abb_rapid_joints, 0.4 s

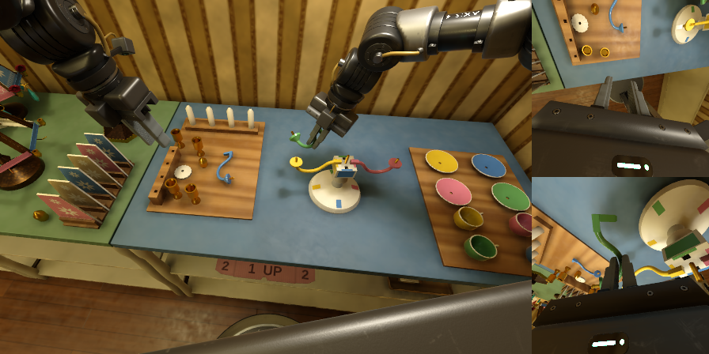R joints 106 34 -121 94 -51 20 19, 568 -214 901, 0 32 -95, -72 -66 -22, 8. L joints 126 29 -117 113 -53 27 -32, 487 140 1048, 0 -28 -96, -51 -82 24, 29. Torso joints 691. Base. Camera 123 -12 1378, 59 -9 -80, -16 -99 0
T_ROB_R: MoveAbsJ [105.8,34.1,-120.5,94.0,-50.7,20.5,19.1], vmax, fine, tool0;
T_ROB_R: g_MoveTo 7.8;
T_ROB_L: MoveAbsJ [126.4,29.4,-116.5,113.0,-53.2,27.5,-32.4], vmax, fine, tool0;
T_ROB_L: g_MoveTo 28.5;
Set_torso [691.4];
Set_base [0.0,0.0,0.0];

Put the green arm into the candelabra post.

T_ROB_R: MoveAbsJ [108.3,34.6,-117.3,101.3,-41.6,22.2,-4.3], vmax, fine, tool0;
T_ROB_R: g_MoveTo 0.1;
T_ROB_L: MoveAbsJ [119.3,24.6,-110.1,96.2,-46.7,32.3,-13.9], vmax, fine, tool0;
Set_torso [690.6];
